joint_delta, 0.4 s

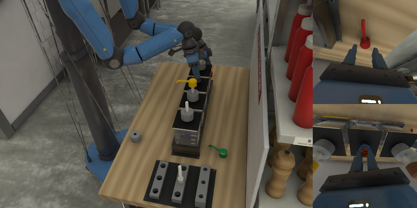R joints -26 11 97 -2 -98 11, 493 -21 204, 18 4 -98, -25 97 -1, 18. L joints 6 3 78 1 -61 -1, 520 258 55, 34 3 -94, -8 100 0, 46. Torso joints 826. Base. Camera 656 -1042 920, -26 71 -65, 96 26 -10

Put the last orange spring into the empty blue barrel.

R499499502499499501512 B500500500
